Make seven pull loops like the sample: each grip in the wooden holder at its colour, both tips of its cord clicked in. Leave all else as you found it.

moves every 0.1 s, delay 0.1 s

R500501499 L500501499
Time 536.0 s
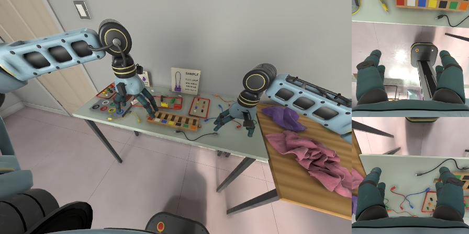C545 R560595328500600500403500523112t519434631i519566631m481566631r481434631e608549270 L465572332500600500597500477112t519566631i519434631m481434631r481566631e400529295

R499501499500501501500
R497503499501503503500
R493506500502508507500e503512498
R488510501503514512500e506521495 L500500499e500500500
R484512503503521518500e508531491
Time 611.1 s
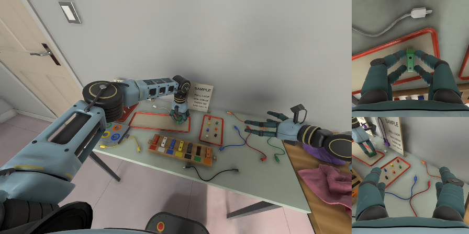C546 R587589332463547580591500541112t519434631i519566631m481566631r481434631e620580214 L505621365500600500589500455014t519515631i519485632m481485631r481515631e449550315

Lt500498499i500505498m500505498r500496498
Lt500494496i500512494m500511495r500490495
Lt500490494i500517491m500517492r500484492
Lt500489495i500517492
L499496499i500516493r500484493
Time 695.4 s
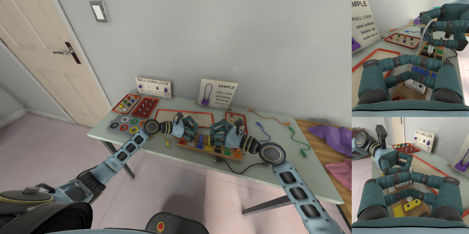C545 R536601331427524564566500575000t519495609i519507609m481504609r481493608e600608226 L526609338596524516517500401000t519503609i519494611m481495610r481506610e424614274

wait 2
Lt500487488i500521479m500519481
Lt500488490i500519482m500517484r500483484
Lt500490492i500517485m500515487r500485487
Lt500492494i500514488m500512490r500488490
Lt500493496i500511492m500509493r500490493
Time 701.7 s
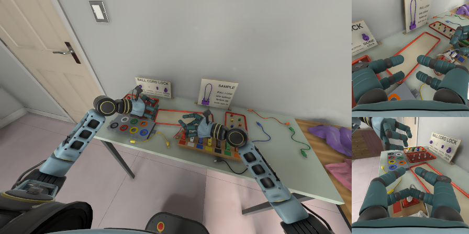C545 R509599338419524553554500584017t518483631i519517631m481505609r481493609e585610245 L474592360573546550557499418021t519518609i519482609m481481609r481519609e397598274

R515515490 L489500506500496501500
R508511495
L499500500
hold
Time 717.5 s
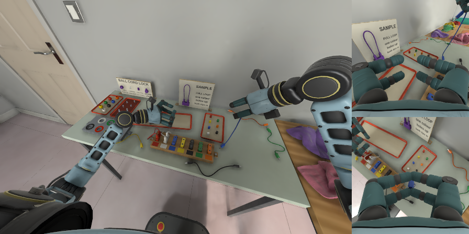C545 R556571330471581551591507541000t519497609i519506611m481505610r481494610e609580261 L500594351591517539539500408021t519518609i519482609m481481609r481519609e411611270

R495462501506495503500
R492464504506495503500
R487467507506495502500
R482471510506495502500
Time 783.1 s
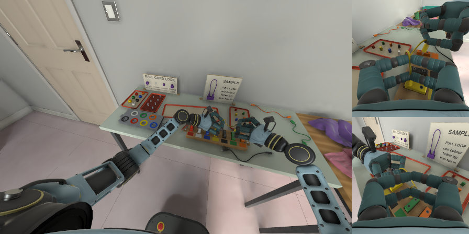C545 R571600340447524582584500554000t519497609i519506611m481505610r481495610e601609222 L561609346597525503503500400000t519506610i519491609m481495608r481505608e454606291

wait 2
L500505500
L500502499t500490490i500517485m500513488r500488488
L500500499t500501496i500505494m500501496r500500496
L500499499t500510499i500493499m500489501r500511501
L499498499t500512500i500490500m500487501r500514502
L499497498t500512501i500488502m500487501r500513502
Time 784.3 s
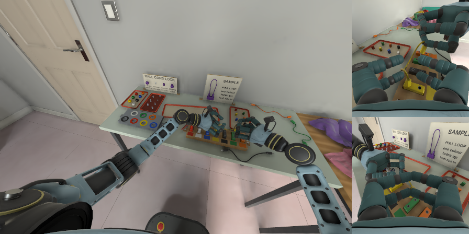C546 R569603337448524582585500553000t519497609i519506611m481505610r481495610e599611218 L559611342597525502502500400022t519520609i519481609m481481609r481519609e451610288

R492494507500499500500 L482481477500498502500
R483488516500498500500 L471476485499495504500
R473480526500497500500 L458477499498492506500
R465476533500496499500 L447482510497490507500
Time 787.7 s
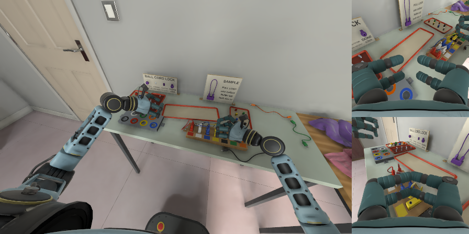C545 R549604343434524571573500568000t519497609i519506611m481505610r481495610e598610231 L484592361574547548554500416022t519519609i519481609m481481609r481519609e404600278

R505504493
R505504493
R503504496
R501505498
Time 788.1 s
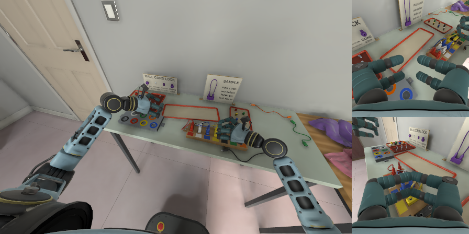C545 R551605341434524571573500568000t519497609i519506611m481505610r481495610e598610229 L484592361574547548554500416022t519519609i519481609m481481609r481519609e404600278

R499506500
R499506500
R499506500
R499506500
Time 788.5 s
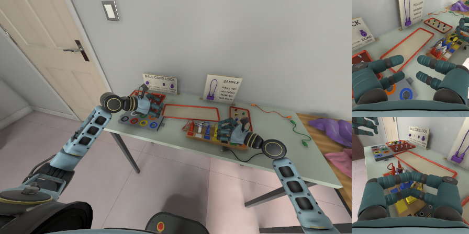C545 R551606341434524571573500568000t519497609i519506611m481505610r481495610e598610229 L484592361574547548554500416022t519519609i519481609m481481609r481519609e404600278

R499505500
R500505500
R499504501
R498503502
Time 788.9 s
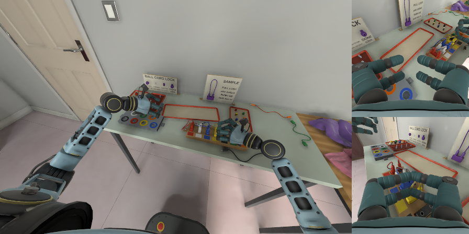C545 R550607342434524571573500568000t519497609i519506611m481505610r481495610e598611229 L484592361574547548554500416022t519519609i519481609m481481609r481519609e404600278

R497503503
R497503504
hold
hold
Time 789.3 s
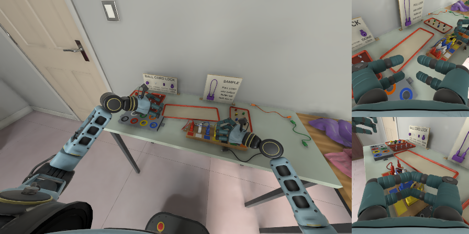C545 R550608343434524571573500568000t519497609i519506611m481505610r481495610e597611230 L484592361574547548554500416022t519519609i519481609m481481609r481519609e404600278

R499502500
hold
hold
hold
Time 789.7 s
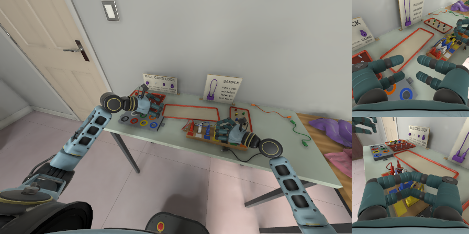C545 R549608343434525571573500568000t519497609i519506611m481505610r481495610e597611230 L484592361574547548554500416022t519519609i519481609m481481609r481519609e404600278

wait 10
R500502500
R499502501
R499505501
R499509501
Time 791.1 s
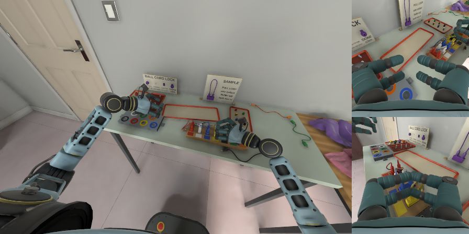C545 R549608343434524571573500568000t519497609i519506611m481505610r481495610e597611230 L484592361574547548554500416022t519519609i519481609m481481609r481519609e404600278

R500511500
R500512500
R500512500
R500509500
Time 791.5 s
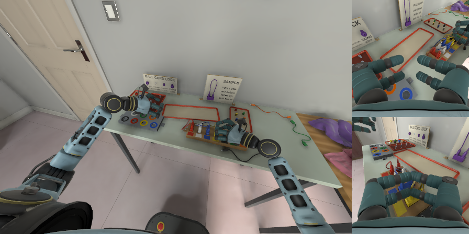C545 R549609343434524571573500568000t519497609i519506611m481505610r481495610e597611230 L484592361574547548554500416022t519519609i519481609m481481609r481519609e405600278

R499509500
hold
hold
hold
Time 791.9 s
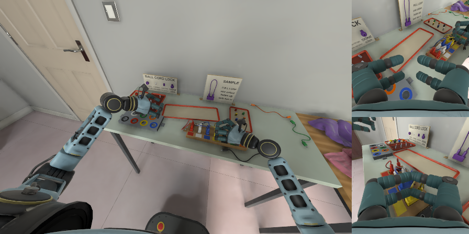C545 R550609343434525571573500568000t519497609i519506611m481505610r481495610e597611230 L484592361574547548554500416022t519519609i519481609m481481609r481519609e405600278

hold
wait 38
R499505501t500511489i500481480m500483483r500517483
R499501501t500503495i500491489m500492491r500508491
R499499501t500493499i500504497m500504498r500495498
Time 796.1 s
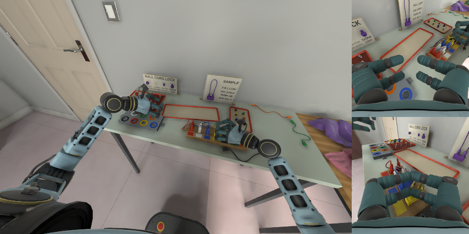C545 R550609343434525571573500568000t519497609i519506611m481506610r481495610e597611231 L484592361574547548554500416022t519519609i519481609m481481609r481519609e405600278

R499498501t500489501i500509499m500509500r500491500
R499498500t500491501m500510501r500490501
R499498499m500507501r500491502
R498496494m500503500r500496501
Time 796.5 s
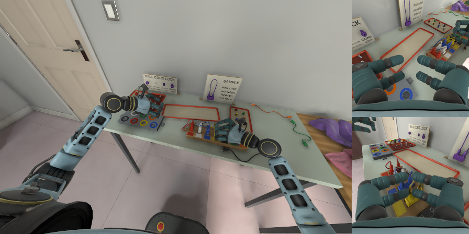C545 R549609343434525571573500568009t519487609i519512609m481512609r481488609e597611230 L484592361574547548554500416022t519519609i519481609m481481609r481519609e404600278

R497494489r500499500
R495491481m500499500r500501500
R493489475500499499500
R495487474498497494500
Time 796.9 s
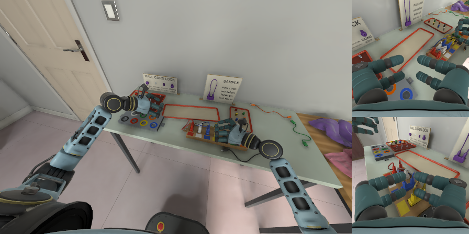C546 R547609338435525572574500567013t519486609i519515609m481515609r481484609e595614225 L483595359575547547553500415022t519519609i519481609m481481609r481519609e402602277

R497486477496495488500
R502488484495493483500
R505491491494492481500
R507494495493490480500
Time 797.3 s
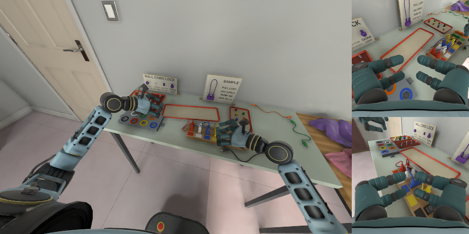C545 R547602333434534567570495571013t519485609i519515609m481514609r481485609e603607226 L484592361574547548554500416022t519519609i519481609m481481609r481519609e404600278

R508496497492490480500
R509497497492489481500
R510497497492488481500
R511498497492487482500
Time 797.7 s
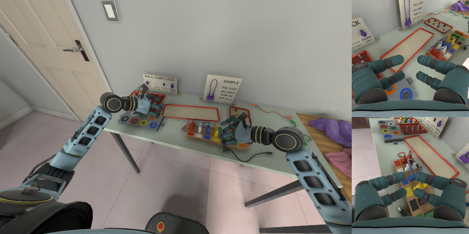C545 R550601332437553557559486579013t519485609i519515609m481514609r481485609e609601234 L484592361574547548554500416022t519519609i519481609m481481609r481519609e404600278

R510498497492487482500
R510499497492487483500
R511499497492486483500
R511499496491485484500
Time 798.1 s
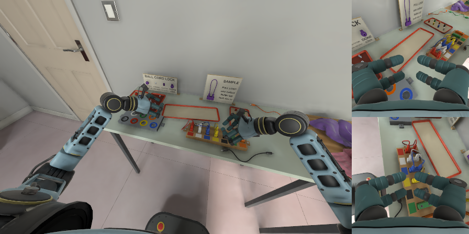C545 R553601331443570542544483588013t519485609i519515609m481514609r481485609e611594243 L484592361574547548554500416022t519519609i519481609m481481609r481519609e404600278

R512499496490485485500
R512499496490484486500
R512499496490484486500
R512499495490483487500
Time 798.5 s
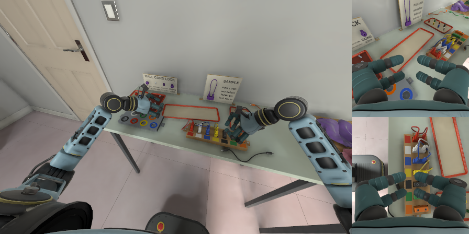C546 R556603326450583525527487595013t519485609i519515609m481514609r481485609e609591248 L483595359575547547553500415022t519519609i519481609m481481609r481519609e402602277

R512499495490484488500e496480523
R511499496491486490500e498480519
R509499497492489493500e499482515 Le498497501
R505500497495493495500e500487509
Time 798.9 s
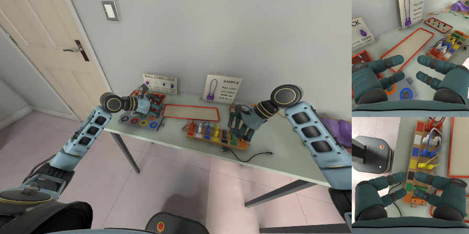C546 R560603325459591507507496600013t519485609i519515609m481514609r481485609e607585256 L483595359575547547553500415022t519519609i519481609m481481609r481519609e402602277

Re500493504
hold
R501501499500500500500
hold
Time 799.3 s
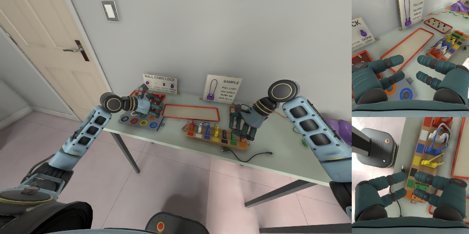C546 R562603324463593500501500600013t519485609i519515609m481514609r481485609e607582258 L483595359575547547553500415022t519519609i519481609m481481609r481519609e402602277

hold
B500496500
B499485500
B498469500
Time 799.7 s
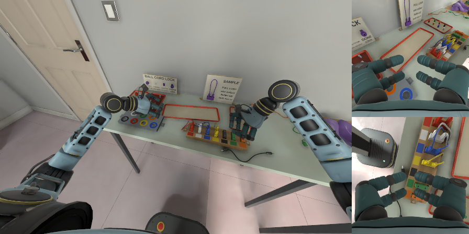C546 R562603324463593500501500600013t519485609i519515609m481514609r481485609e608582258 L483595359575547547553500415022t519519609i519481609m481481609r481519609e402602276

B498455500
B497446500
R501501499 B497443500
B497445500
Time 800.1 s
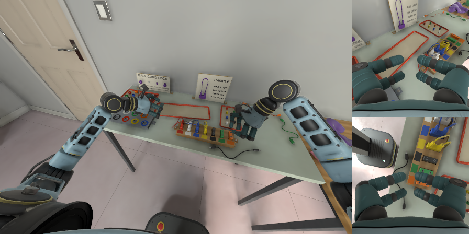C545 R563598325463593500501500600013t519485609i519515609m481514609r481485609e609577259 L484589359575547548554500416022t519519609i519481609m481481609r481519609e403596276

B498454500
R499500500 B498468500
B499485500
hold
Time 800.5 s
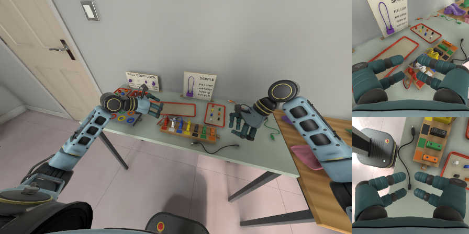C545 R563601325462593500500500600013t519485609i519515609m481514609r481485609e608580260 L484593359574547548554501416022t519519609i519481609m481481609r481519609e403600277

hold
hold
hold
hold
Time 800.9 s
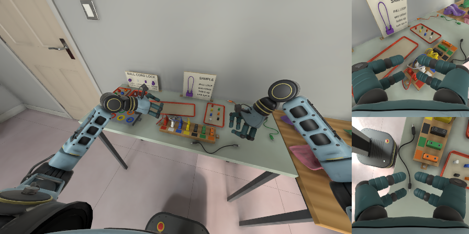C546 R562601325463593500500500600013t519485609i519515609m481514609r481485609e609580260 L483593360574547548554500416022t519519609i519481609m481481609r481519609e403600277

hold
hold
R500509499
R501519499
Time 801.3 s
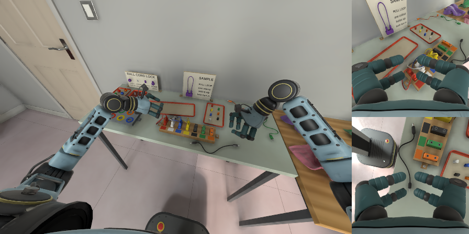C546 R562601326463593500500500600013t519485609i519515609m481514609r481485609e608580260 L483593360574547548554500416022t519519609i519481609m481481609r481519609e403600277

R501533499
R502542499
R502542498
R501535498
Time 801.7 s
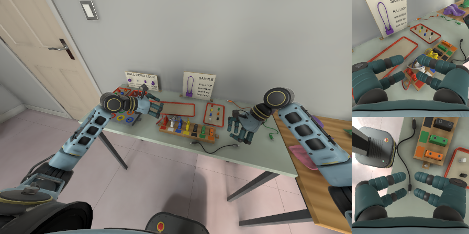C546 R562609326463593500500500600013t519485609i519515609m481514609r481485609e608583258 L483593360574547548554500416022t519519609i519481609m481481609r481519609e403600277

R500522499
R500511499
hold
hold
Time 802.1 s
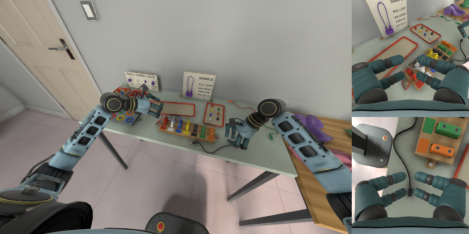C546 R563618325463593500500500600013t519485609i519515609m481514609r481485609e608586255 L483593360574547548554500416022t519519609i519481609m481481609r481519609e403600277

hold
R500509499500501500500
R500517499500502500500
R500524499500503500500
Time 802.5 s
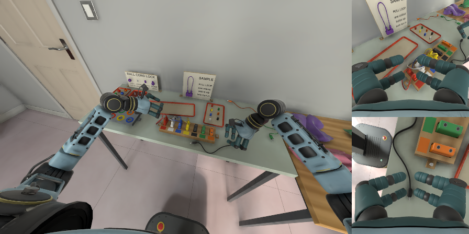C546 R563619325463593500500500600013t519485609i519515609m481514609r481485609e608586255 L483593360574547548554500416022t519519609i519481609m481481609r481519609e403600277

R500526499
R500522499500502500500
R500517499
R500510499
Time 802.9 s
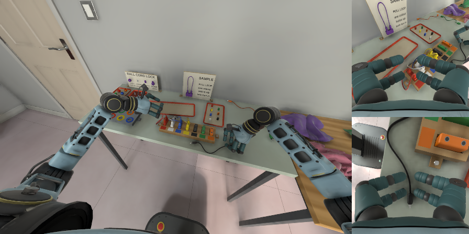C546 R563627325463593501503500600013t519485609i519515609m481514609r481485609e608589253 L483593360574547548554500416022t519519609i519481609m481481609r481519609e403600277

hold
hold
Rm500501501
Rr500500501
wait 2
R500501500
R501500500
R502501500m500502502r500500502
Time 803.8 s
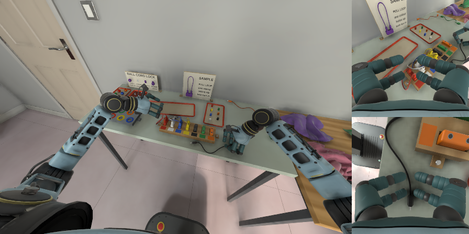C546 R563628325463593501504500600013t519485609i519515609m481514608r481485608e608589253 L483593360574547548554500416022t519519609i519481609m481481609r481519609e403600277

R502503500
hold
hold
hold
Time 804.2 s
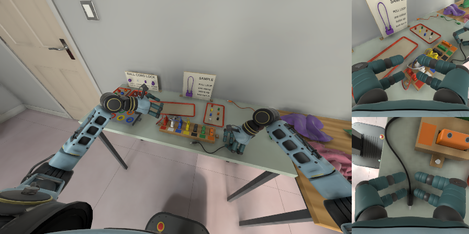C546 R563628326463593501504500600013t519485609i519515609m481514609r481486609e608589253 L483593360574547548554500416022t519519609i519481609m481481609r481519609e403600277

Rt500505500i500495500m500496501r500505501
hold
Rt500505500i500495500m500495500r500505500
Rt500505500i500495500m500495501r500505501
Rt500505500i500495500m500496501r500504501
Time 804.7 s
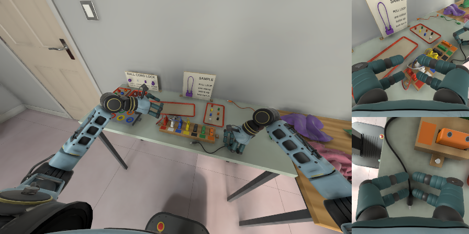C546 R564628326463593501504500600004t519490609i519510609m481511609r481491609e608589253 L483593360574547548554500416022t519519609i519481609m481481609r481519609e403600277

Rt500505500i500495500m500496501r500504501
R500502500t500505500i500494500m500501501r500499501
R500498500t500506499i500494499m500501500r500499500
R500492500i500493498
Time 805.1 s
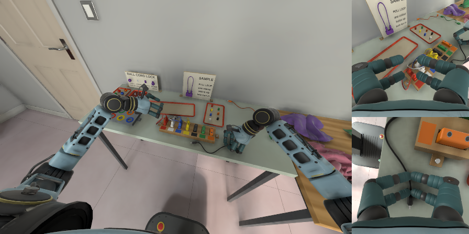C546 R564628326463593501504500600000t519495610i519507611m481508609r481493609e608589253 L483593360574547548554500416022t519519609i519481609m481481609r481519609e403600277

R499480499501501501500t500504496i500493494m500494497r500506497
R499468499502503501500t500509491i500485486m500486490r500513490
R496458500503506502500t500513487i500480479m500481484r500519484
R491451501503509502500
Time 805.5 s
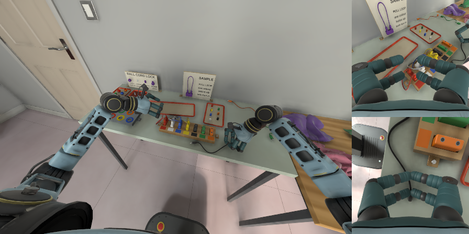C546 R563623326462593502505499600000t519496610i519506611m481507608r481494609e608588253 L483593360574547548554500416022t519519609i519481609m481481609r481519609e403600277

R478451502504511503500r500517484
R466454503504512503500t500512489i500480480m500483484
R455458504504513504500t500513488i500480479m500482483r500518483
R450461504504513505500r500518482
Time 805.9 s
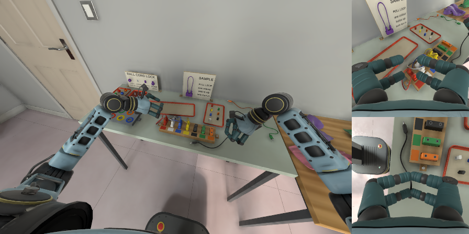C546 R558607327461591511516495599000t519496609i519506610m481506608r481494609e608585256 L483593360574547548554500416022t519519609i519481609m481481609r481519609e402600277

R448462504505513505500
R447463504505513505500
R447463504505513506500e479491526
R447463504505512506500
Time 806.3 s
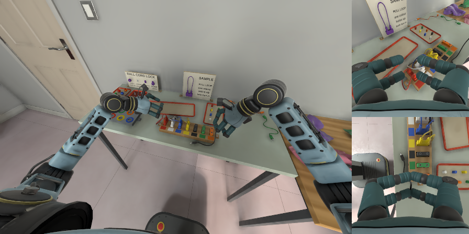C546 R541594329459589521531492595000t519497609i519506610m481506608r481495609e603584264 L483593360574547548554500416022t519519609i519481609m481481609r481519609e403600277

R450462503505512507500
R454460502504512507500
R466459502504511507500
R479458502504510506500
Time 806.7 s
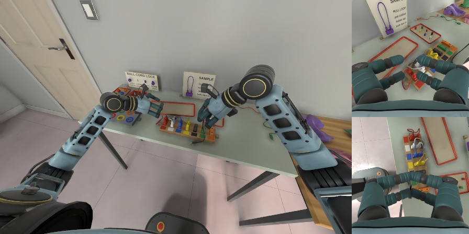C546 R524581330457585532545489589000t519497609i519506610m481506608r481495609e595579272 L483592360574547548554500416022t519519609i519481609m481481609r481519609e403600277

R491458501504508506500
R498459500503508505500 L502501498
R501461501503508505500 L507501495501503498500
R503462503503509506500 L515503491501506495500
